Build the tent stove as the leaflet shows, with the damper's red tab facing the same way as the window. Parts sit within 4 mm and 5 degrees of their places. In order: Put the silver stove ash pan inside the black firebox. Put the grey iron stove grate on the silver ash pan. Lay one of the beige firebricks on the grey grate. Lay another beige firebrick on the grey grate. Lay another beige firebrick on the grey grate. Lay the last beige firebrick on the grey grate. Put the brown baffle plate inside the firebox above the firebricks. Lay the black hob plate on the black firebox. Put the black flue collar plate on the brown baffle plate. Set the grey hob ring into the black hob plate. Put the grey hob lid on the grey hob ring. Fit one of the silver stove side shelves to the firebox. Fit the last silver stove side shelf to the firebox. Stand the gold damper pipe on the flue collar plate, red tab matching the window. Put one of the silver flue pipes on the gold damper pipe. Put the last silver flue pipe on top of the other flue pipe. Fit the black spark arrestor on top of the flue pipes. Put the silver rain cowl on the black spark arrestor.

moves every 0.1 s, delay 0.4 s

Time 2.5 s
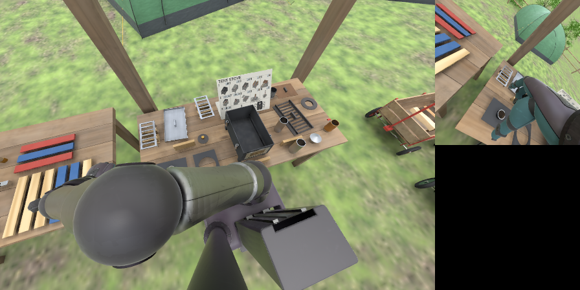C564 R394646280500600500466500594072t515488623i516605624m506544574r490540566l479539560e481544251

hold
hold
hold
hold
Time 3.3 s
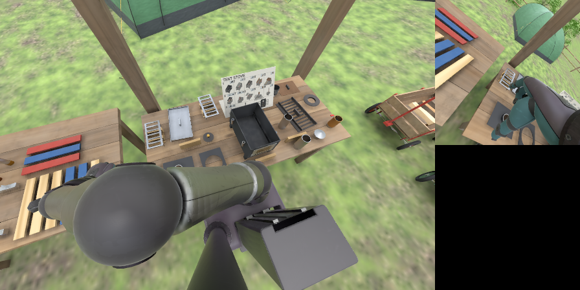C564 R393646280500600500466500594072t515488623i516605624m506544574r490540566l479539560e478544250

R501521500e499522500
R501527501e498528499
R501532501e497531499
R501533500e497532499
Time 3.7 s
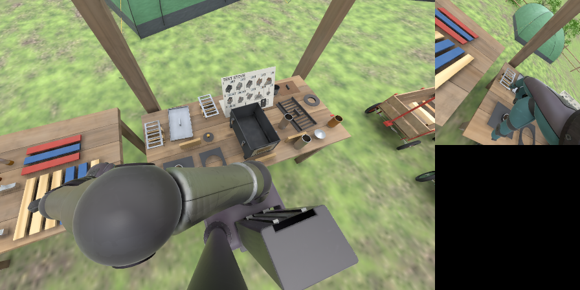C564 R394647280500600500466500594072t515488623i516605624m506544574r490540566l479539560e478543250

R501531500e498531499
R501528500e499530499
R501527500e499529500
R501527500e499529500
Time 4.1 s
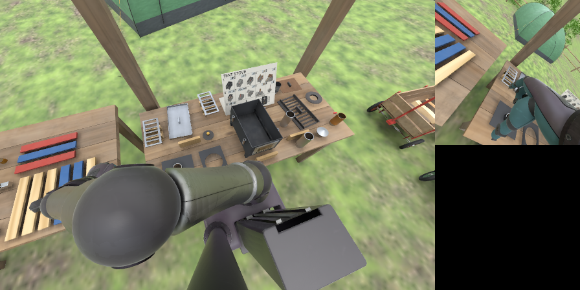C564 R394648280500600500466500594072t515488623i516605624m506544574r490540566l479539560e478544250

R501527500e499529500
R501527500e499529500
R501528500e499529500
R501528500e499529500
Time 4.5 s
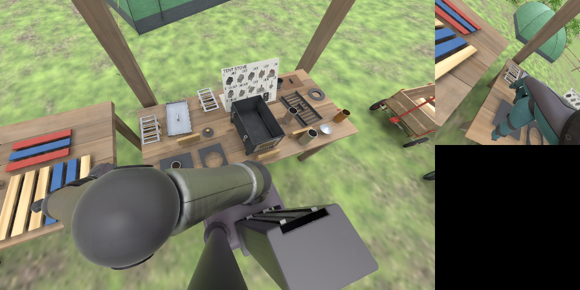C564 R394648280500600500466500594072t515488623i516605624m506544574r490540566l479539560e478543250

R501528501e499529500
R501527501e499529500
R501525501e500528500
R501521500e502526501
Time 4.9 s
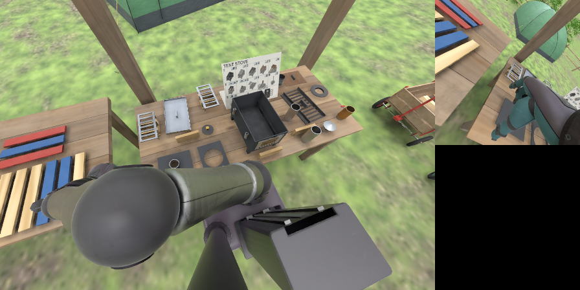C564 R394648280500600500466500594072t515488623i516605624m506544574r490540566l479539560e478543250

R501515500e502520501
hold
hold
hold
